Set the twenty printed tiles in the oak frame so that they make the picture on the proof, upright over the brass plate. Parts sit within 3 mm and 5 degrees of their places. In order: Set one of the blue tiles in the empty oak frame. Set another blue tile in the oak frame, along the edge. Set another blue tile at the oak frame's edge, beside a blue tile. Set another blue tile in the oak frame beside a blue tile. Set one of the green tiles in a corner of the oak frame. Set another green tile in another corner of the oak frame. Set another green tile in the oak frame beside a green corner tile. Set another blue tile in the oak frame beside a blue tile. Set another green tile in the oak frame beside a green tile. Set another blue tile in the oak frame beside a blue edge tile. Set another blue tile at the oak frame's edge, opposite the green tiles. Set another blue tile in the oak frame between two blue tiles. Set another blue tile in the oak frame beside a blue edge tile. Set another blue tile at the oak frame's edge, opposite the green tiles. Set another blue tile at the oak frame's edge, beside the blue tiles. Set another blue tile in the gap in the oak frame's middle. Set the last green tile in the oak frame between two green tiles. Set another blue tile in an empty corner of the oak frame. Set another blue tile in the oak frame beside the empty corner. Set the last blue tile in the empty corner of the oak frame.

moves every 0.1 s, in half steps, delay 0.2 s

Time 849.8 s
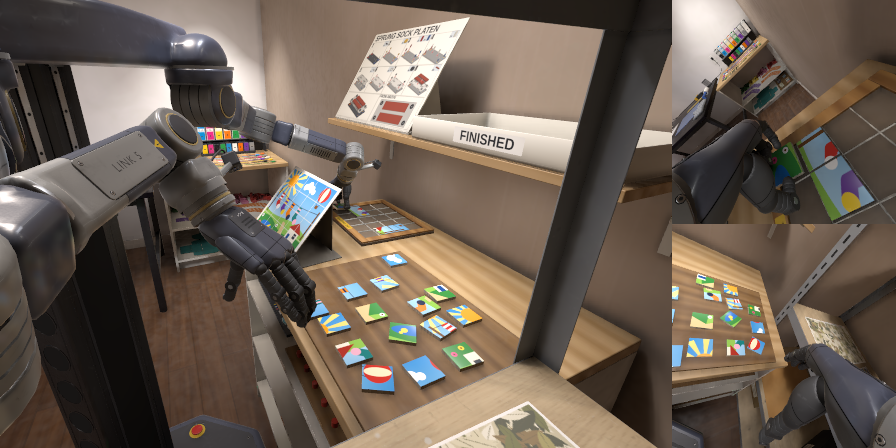C523 R476571350500600500596500473096t515488623i521606624m504606625r487607622l472604602e450527279 L509608545500600500538500407029t516482607i516423608m506455564r490457557l478459552e445532509

hold
L499502497
L500506500
L500510500
L501512498
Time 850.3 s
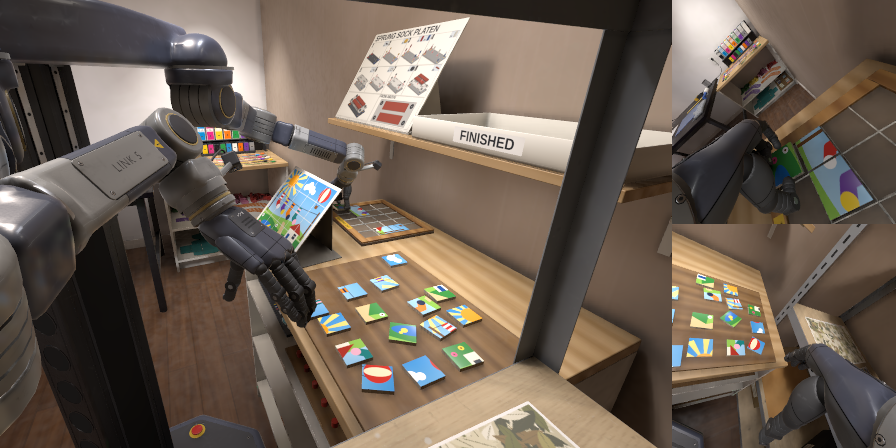C523 R476571350500600500596500473096t515488623i521606624m504606625r487607622l472604602e450527279 L509608545500600500538500407029t516482607i516423608m506455564r490457557l478459552e445532509

L498510499
L494506500
L494502500
L494500498
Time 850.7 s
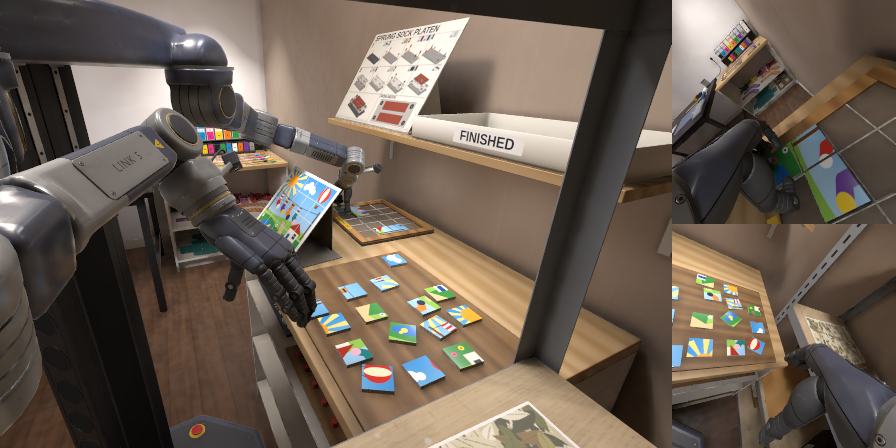C523 R476571350500600500596500473096t515488623i521606624m504606625r487607622l472604602e450527279 L509611546500600500538500407029t516482607i516423608m506455564r490457557l478459552e446533508

L496500499
hold
hold
hold
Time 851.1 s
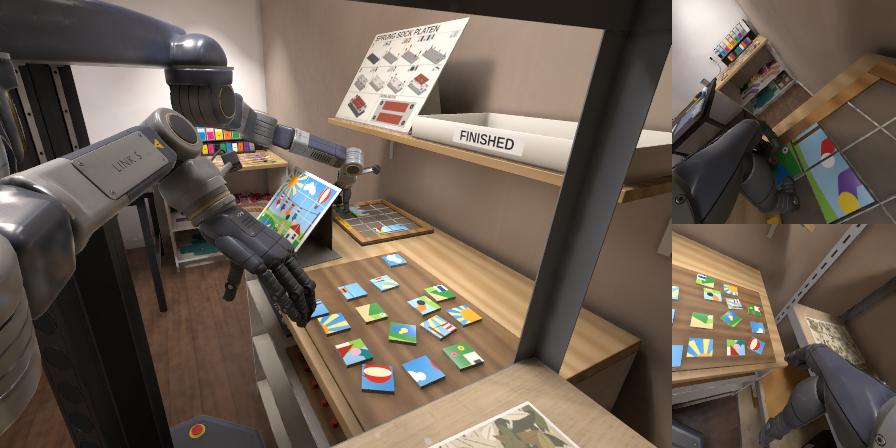C523 R476571350500600500596500473096t515488623i521606624m504606625r487607622l472604602e450527279 L509612546500600500538500407029t516482607i516423608m506455564r490457557l478459552e445534508

L498496499t500498499i500503499
L498494499t500501500i500501500
L498492499t500502500i500498500
L498490499t499503502i499497503
L496486499t499505504i499495505m500501502r500501502l500501501
L499484496m500501505r500500503l500501504
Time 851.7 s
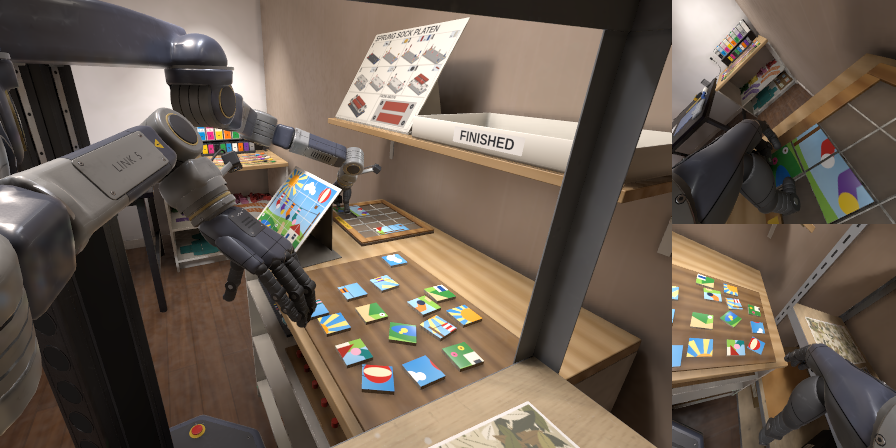C523 R476571350500600500596500473096t515488623i521606624m504606625r487607622l472604602e450527279 L509611546500600500538500407030t516483607i516423608m506455564r490457557l478459552e445534508

L510484484498502499500t500503503m500501507r500500504l500501503
L524484470498504499500m500500506r500500504e520490499
L539486451500508500500m500500505r500500503l500500502e534492495
L554490435502510501500e542498490
